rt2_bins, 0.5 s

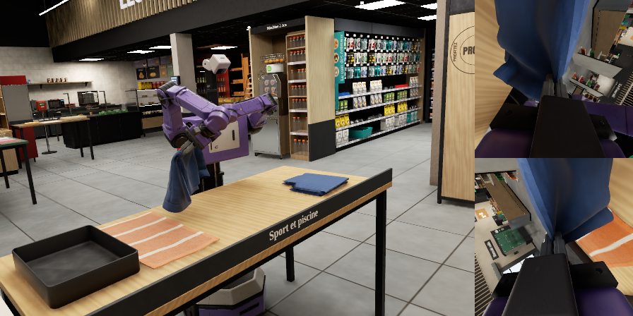R 438 -419 1101, -57 -54 -62, 45 43 -78, 7. L 306 -282 1101, -57 -54 -62, -44 -43 79, 7. Base. Camera 1738 -1090 1361, -79 58 -20, 60 80 -7

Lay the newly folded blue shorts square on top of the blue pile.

0 128 129 128 128 128 129 237 128 128 128 128 128 128 240 128 128 192
